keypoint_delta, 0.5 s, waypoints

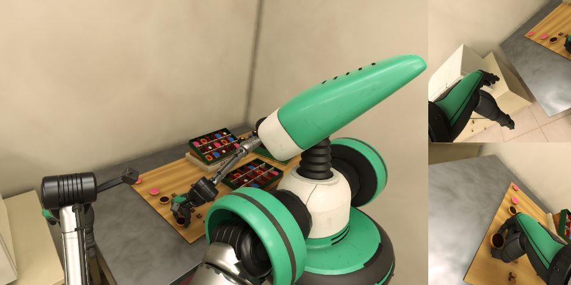R -81 664 675, 0 100 0, -69 0 72, 23, tips 14 19 124, 15 71 125, 7 44 70, -10 41 62, -21 40 56. L -261 442 394, 0 100 0, 65 0 -76, 96, tips 15 12 123, 21 -106 124, 4 -106 125, -13 -107 122, -28 -104 102. Base. Camera 689, 3 45 89, 100 -6 0

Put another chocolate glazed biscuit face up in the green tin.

R501483502489501512510500489t501511498i501494499m500500495r500500495l500500496 L500500500 B500500500
